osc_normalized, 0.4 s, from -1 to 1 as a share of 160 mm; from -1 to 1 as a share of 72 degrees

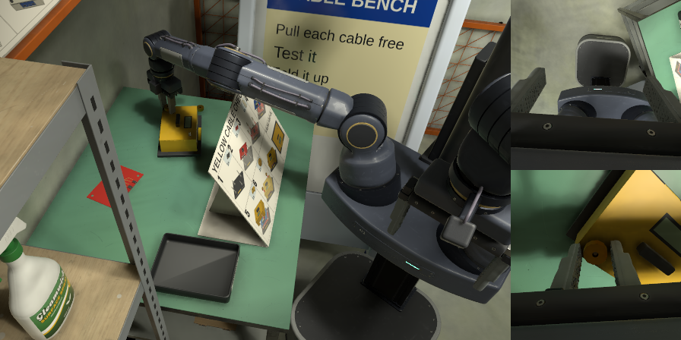R 176 -801 81, 0 0 -100, 3 100 0, 32. L 437 91 510, 0 0 -100, 0 -100 0, 110. Base. Camera 828 98 987, -52 -42 -74, -66 75 4

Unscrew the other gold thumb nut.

[0.003, 0.000, -0.004, -0.003, -0.001, -0.669, 0.42, 0.000, 0.000, 0.000, 0.000, 0.000, 0.000, -1.00, 0.000, 0.000, 0.000]
